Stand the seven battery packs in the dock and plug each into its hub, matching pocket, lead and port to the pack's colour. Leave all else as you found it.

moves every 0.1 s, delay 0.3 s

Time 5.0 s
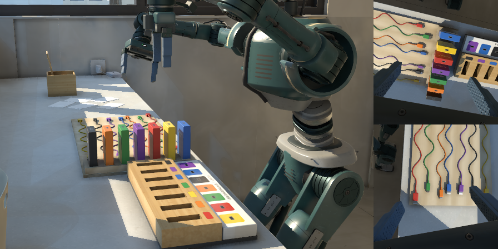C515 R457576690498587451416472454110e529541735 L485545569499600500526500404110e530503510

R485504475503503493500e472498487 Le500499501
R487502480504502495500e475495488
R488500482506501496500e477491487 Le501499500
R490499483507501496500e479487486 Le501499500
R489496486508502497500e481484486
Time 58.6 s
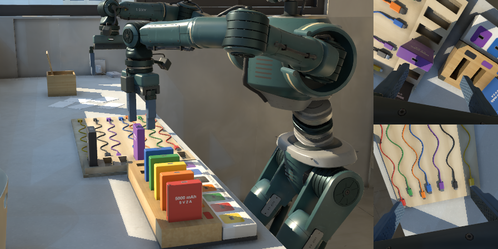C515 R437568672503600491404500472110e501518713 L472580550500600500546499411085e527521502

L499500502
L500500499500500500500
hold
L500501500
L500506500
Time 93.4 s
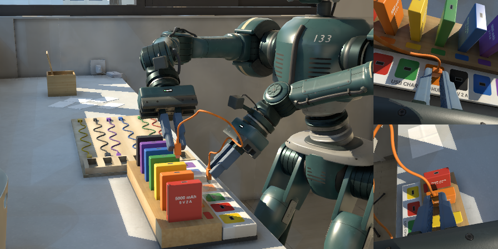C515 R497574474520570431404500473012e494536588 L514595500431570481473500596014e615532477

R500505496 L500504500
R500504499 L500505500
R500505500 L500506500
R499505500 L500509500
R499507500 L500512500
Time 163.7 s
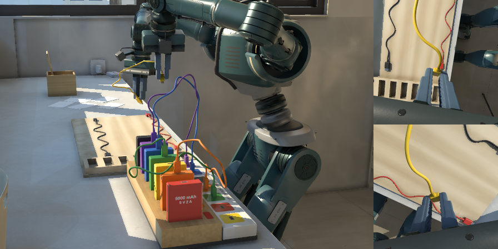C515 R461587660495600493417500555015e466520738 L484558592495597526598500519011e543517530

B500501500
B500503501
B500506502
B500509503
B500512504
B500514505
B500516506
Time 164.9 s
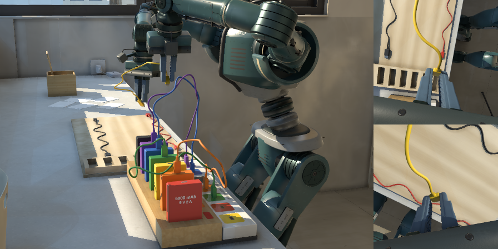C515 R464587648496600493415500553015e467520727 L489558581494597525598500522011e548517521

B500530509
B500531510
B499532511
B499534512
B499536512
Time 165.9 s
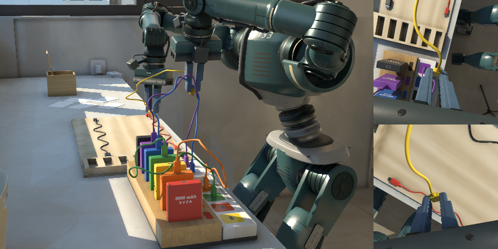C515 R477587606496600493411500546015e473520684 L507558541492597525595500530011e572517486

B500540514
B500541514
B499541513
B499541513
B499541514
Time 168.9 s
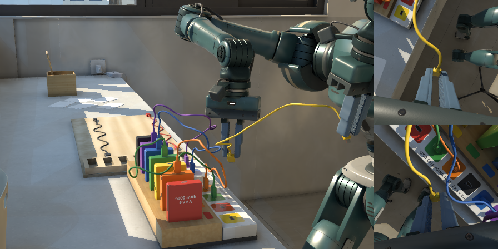C515 R525587506498600492404500526015e505520581 L568558448487596523587500549011e644517408

R506502476492515508500 L463505512508503503500
R508503468489521511500 L449505517510504504500
R509502463487524513500 L442506520512505505500
R509502461486525513500 L439507520513505506500e452510511
R510501462486525513500 L438507520513505506500
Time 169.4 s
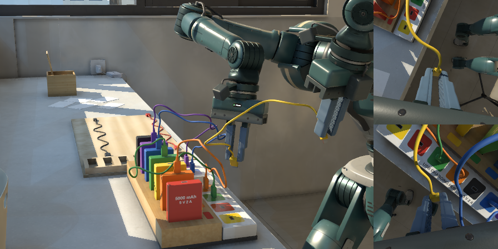C515 R528588497484597483411494546015e506518573 L554559453485593533589498545011e631519409

R510502463486525513500 L438506521513505506500
R509502463486526513500 L438506521513505506500
R508502464486526513500 L439507520513505506500
R507502467487524513500 L442508519512505506500
R504504471489520511500 L449510517510504505500
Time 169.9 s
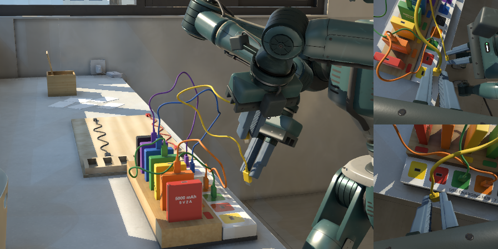C515 R532589479455586474439491579015e511516550 L525562462482583553593497537011e610524415

R495509478492514507500 L464516513507503504500
R487513486496508504500 L479521508504501503500
R485513492 L490520504
R489509496 L497514501
R494504499 L500509501
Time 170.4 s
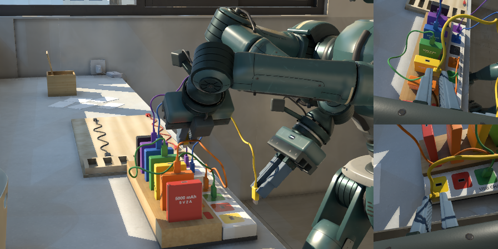C515 R532592463431570480472500596015e525522525 L499570471480570568596500529011e585537434

L501506501500501499500
R500501500
hold
hold
hold
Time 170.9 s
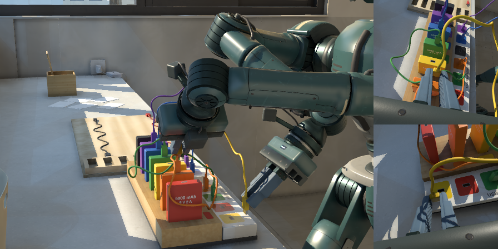C515 R529595462431570480472500596015e524524525 L498572471478570568596501529011e585539434

R500500499
hold
hold
hold
R494500501e499495503 L500506505
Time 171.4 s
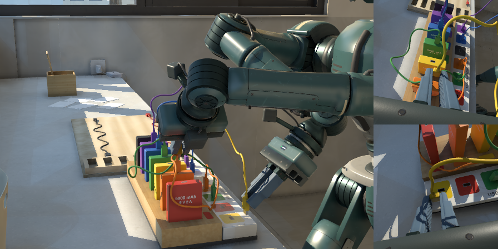C515 R529595462431570480472500596015e524524525 L498572471479570569596501529011e584539435

R489501502 L497507510
R485503502 L495509515
R486505502 L494512516500501499500
R490504501 L493513515500501499500
R495502501 L494512513
R499502501 L496508509
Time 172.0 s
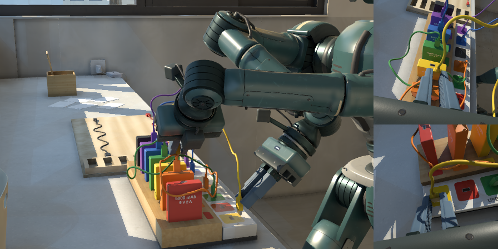C515 R525596462431570480472500596015e522523527 L496574475479570569596500529011e582540438

R500504500 L498504503
R500506499 L500503500
R500506500 L500505500500501500500
R500509500 L500507500
R499512500 L500509500
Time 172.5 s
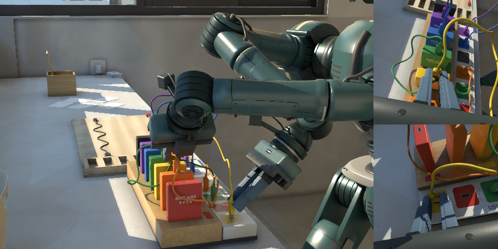C515 R523597463431570480472500596015e522524528 L494578479480570569596500528011e580542441

R499511500500500499500 L500513500
R499510500 L500515500
L500516500
L501514501
hold
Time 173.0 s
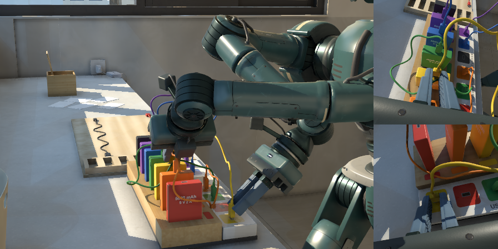C515 R523599463430568480472500596015e522525527 L494579479479569570596501527011e580543442

hold
L501515501
L501519501
L501520501
R499507499 L501519501
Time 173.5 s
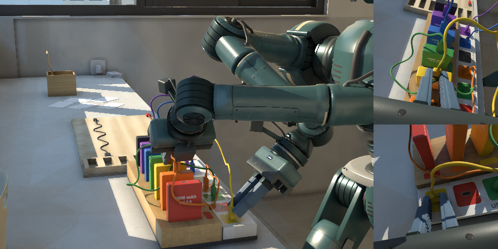C515 R523600463430568480472500596015e522526527 L494580479479569570596501527011e580543442

R499511499 L501513501
R499516499 L501507501
R498517500 L501506501
R499515500
R499508500
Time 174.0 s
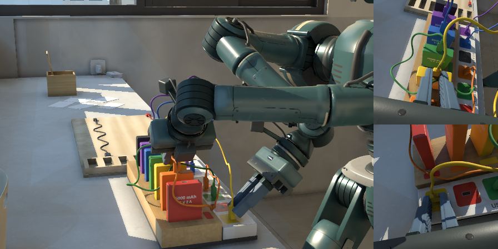C515 R523600463429567480473500596015e522526526 L494580479479569569596501528011e580543442

R500502500
R500501500
R500500500 L501506501499500499500
hold
hold
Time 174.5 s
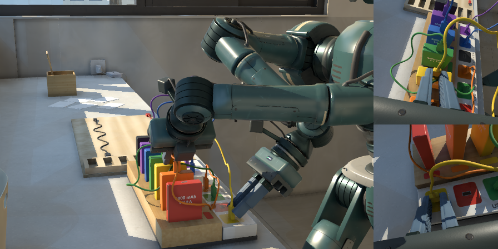C515 R523600463430569480472500596015e522526527 L494580479480569570596500527011e580543442

L501501501
L501498501
L501497501
hold
hold
L501508501
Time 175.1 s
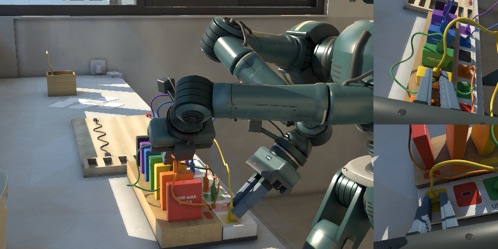C515 R523600463431570480472500596015e522526527 L494580479480570569596500528011e580543441

L501517502
L501519501
hold
hold
L501518501
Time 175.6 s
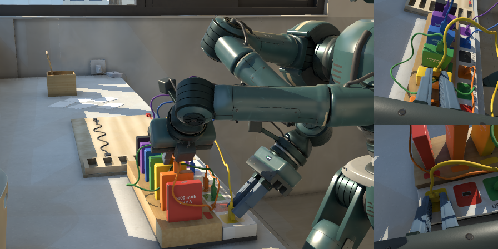C515 R523600463431569480472500596015e522526527 L494580479479568570596501528011e580544441

L501510501
L501503501
L501501501
hold
hold
R500501500500500500515 L501501501500501499515
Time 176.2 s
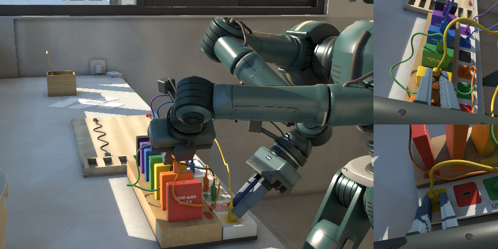C515 R523600463431569480472500596015e522526527 L494580479480570569596500528011e580543441

hold
R500500500 L501501501500500500500
hold
hold
R501499501 L500500500
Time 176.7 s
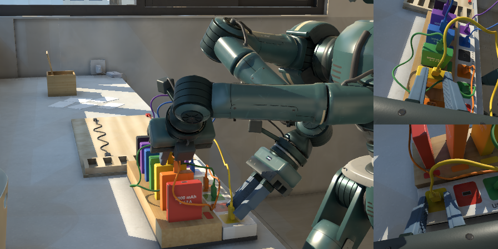C515 R523600463431570480472500596030e522526527 L494580479481570569596500527026e580543442

R505495502 L500496497
R511489503 L502490492
R517483506501499499500 L504481486
R521478509502497498500e501494501 L506472481e505482492
R518479516504493496500e496482512 L511469479499500499500
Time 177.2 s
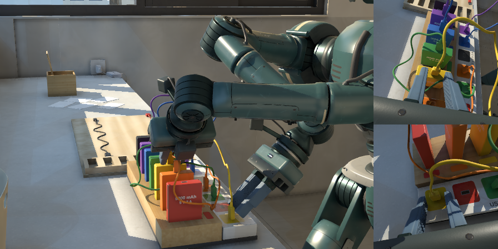C515 R525598464431570480472500596030e522525527 L494578478481570569596500527026e580542441

R511486523507486493500e488477526 L520470478496499499500
R502492529510480490500 L534477479493497498500
R496496533512477488500 L546485480491495496500
R494499535513475487500 L555492482489495495500
R493500535514475486500 L558496483488495495500
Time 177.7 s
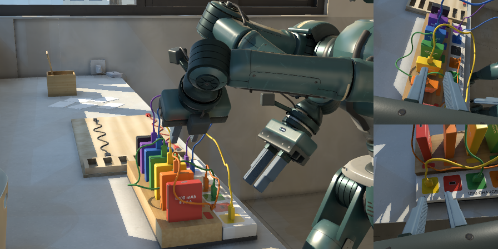C515 R532589471440576476458496591030e520518533 L502565468480573566596500529026e585534434

R493499536514475486500 L559497483488495495500
R493499537514474487500 L559497483488495494500e549481479
R493499536513475487500 L559496483488494494500e548482484
R493498536513475487500 L560496483488494495500e549485487
R494498530511479490500 L558496483488495495500
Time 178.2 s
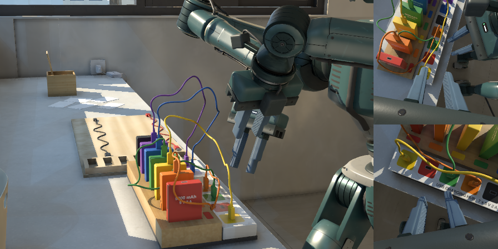C515 R529589490472593477421492561030e508515562 L531561460481586548592499538026e610525415

R496499522508485493500 L556496483488495494500
R498500513505491496500 L547497485490496495500
R499500506503496498500 L533498490493497496500
L519498494
R499501499500500500500
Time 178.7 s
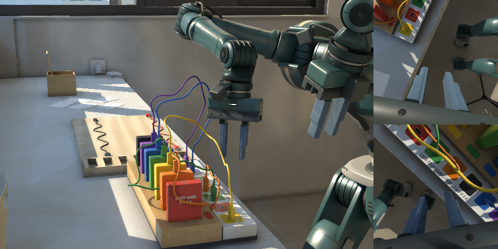C515 R526588506497599490404500528030e505519581 L562559451485595527588500548026e636518409

L501500499
R500500500
L500500500499500500500
hold
hold
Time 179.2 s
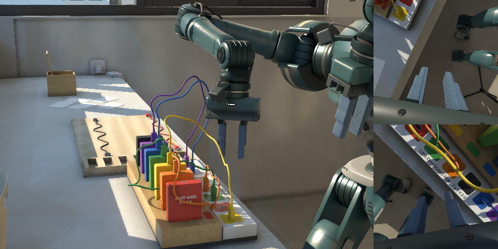C515 R526588506498600491403500526030e505519582 L569558449487597523587500550026e643518408

hold
B500498498
B500494496
B499490494
B499487491
B499484489
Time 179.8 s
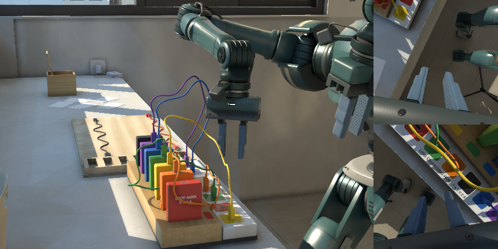C515 R526588507498600491404500526030e505519583 L568558450487597522587500549026e642518409

B499481487
B498478486
B498475484
B498472482
B498470480
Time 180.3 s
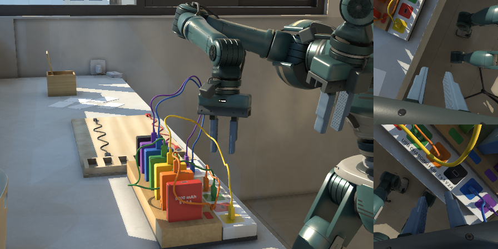C515 R520588518497600492405500530030e502519596 L561558459488597523589500546026e632518416

B497468479
B497466478
B497465477
B497464476
B497462474
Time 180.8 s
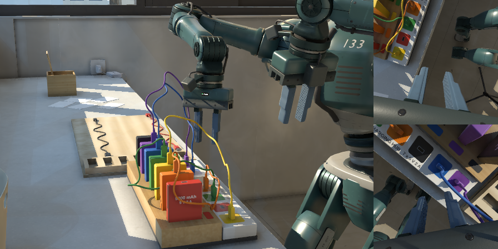C515 R512588537497600492407500536030e500519614 L549558475490597523591500540026e619518427

B497461474
B497460474
B497460474
B496460473
B496460473
